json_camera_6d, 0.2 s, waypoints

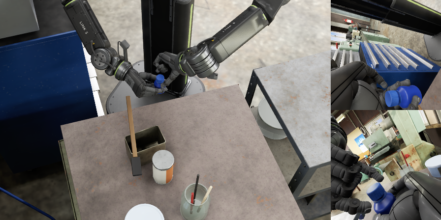R -7 -74 1310, 95 9 30, 10 81 -57, 12, tips 14 22 104, 14 53 105, 5 39 51, -8 36 47, -19 35 42. L -13 -99 1276, -54 59 60, 25 79 -56, 29, tips 12 -10 104, 12 -68 105, 5 -36 62, -8 -34 56, -18 -32 50. Camera 1349, 1 -56 -83
{"right": {"position": [-0.007, -0.074, 1.310], "rotation": [0.290, -0.575, -0.765, 0.105, 0.813, -0.572], "gripper": 0.012, "thumb": [0.014, 0.022, 0.104], "index": [0.014, 0.053, 0.105], "middle": [0.005, 0.039, 0.051], "ring": [-0.008, 0.036, 0.047], "little": [-0.019, 0.035, 0.042]}, "left": {"position": [-0.013, -0.099, 1.276], "rotation": [0.802, 0.152, 0.578, 0.250, 0.793, -0.556], "gripper": 0.029, "thumb": [0.012, -0.010, 0.104], "index": [0.012, -0.068, 0.105], "middle": [0.005, -0.036, 0.062], "ring": [-0.008, -0.034, 0.056], "little": [-0.018, -0.032, 0.050]}}

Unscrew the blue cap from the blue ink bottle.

{"right": {"position": [-0.007, -0.074, 1.310], "rotation": [0.290, -0.575, -0.765, 0.105, 0.814, -0.572], "gripper": 0.000, "thumb": [0.013, 0.043, 0.097], "index": [0.015, 0.038, 0.100], "middle": [0.005, 0.038, 0.053], "ring": [-0.009, 0.036, 0.047], "little": [-0.019, 0.035, 0.042]}, "left": {"position": [-0.015, -0.098, 1.276], "rotation": [0.896, 0.033, 0.443, 0.243, 0.798, -0.552], "gripper": 0.026, "thumb": [0.013, -0.015, 0.104], "index": [0.013, -0.065, 0.105], "middle": [0.005, -0.036, 0.062], "ring": [-0.008, -0.034, 0.055], "little": [-0.017, -0.032, 0.050]}}
